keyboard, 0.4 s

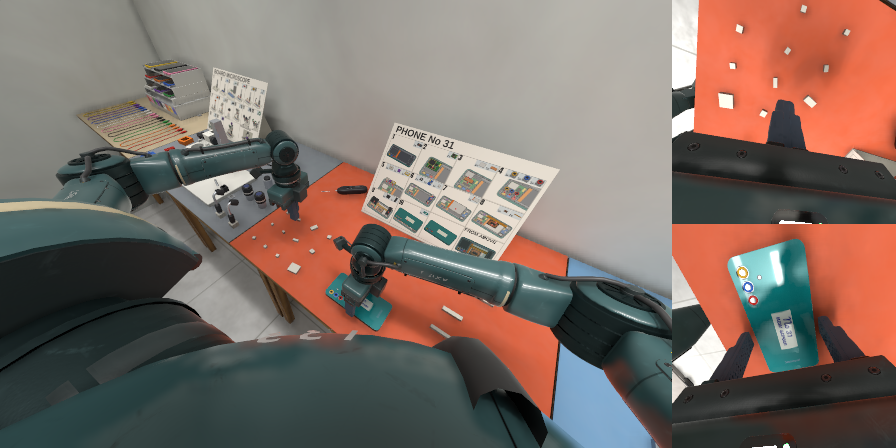R 61 529 249, -1 100 1, 61 0 79, 82. L -119 458 461, 0 100 0, 49 0 87, 0. Base. Head 28 47. Camera 559, 0 73 68, 100 0 0

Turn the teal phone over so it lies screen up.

R> d1 f3 s1 z11
